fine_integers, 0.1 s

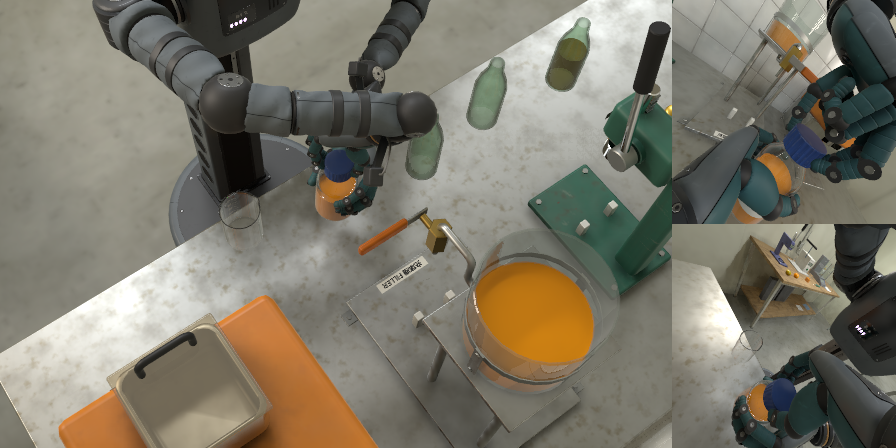R 384 -19 1023, -1 -1 -100, -85 -52 1, 38, tips 16 19 124, 24 71 125, 7 73 125, -10 43 56, -22 42 51. L 392 -41 958, 17 -96 -21, -98 -17 0, 48, tips 12 -10 123, 20 -72 125, 4 -74 126, -13 -78 122, -28 -82 109. Camera 948 -432 2271, -35 25 -90, 57 82 1
38449,-1943,102269,27324,-15332,-50,3799,1585,1894,12435,2446,7132,12477,716,7254,12480,-988,4312,5558,-2173,4181,5099,39166,-4078,95760,15028,-12567,12140,4803,1151,-1021,12334,2018,-7249,12490,380,-7398,12572,-1272,-7845,12187,-2842,-8160,10879

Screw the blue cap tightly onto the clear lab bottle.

38449,-1990,102133,23212,-21167,-90,2317,1880,5293,11405,2188,5446,12006,619,5580,11948,-1020,4257,5571,-2109,4120,5151,39176,-4158,95857,15075,-12574,12069,3345,1574,-4270,11833,2015,-5420,12067,419,-6373,12277,-1226,-7358,12117,-2820,-7850,10902
